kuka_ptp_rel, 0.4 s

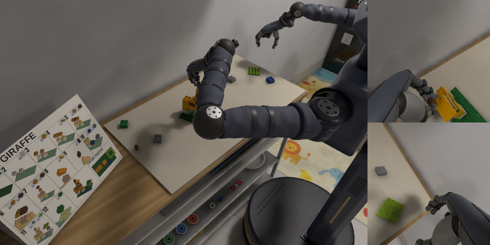R joints 91 70 -89 100 87 -55 5, 569 -339 133, 1 0 -100, 91 42 0, 60, tips 15 9 124, 23 84 125, 6 84 125, -10 40 66, -22 39 59. L joints 101 57 -88 117 67 -82 66, 535 225 200, 0 1 -100, -100 -9 0, 7, tips 15 -35 124, 23 -56 126, 6 -58 125, -10 -43 56, -22 -42 51. Torso joints 572. Camera -72 937 889, 50 -51 -70, -71 -70 0

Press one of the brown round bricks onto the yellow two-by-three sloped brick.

R: GRIP(60.4)
L: PTP_REL {A1 -0.86, A2 0.09, A3 -0.33, A4 0.38, A5 -0.98, A6 0.54, A7 0.54}
L: GRIP(0.0)
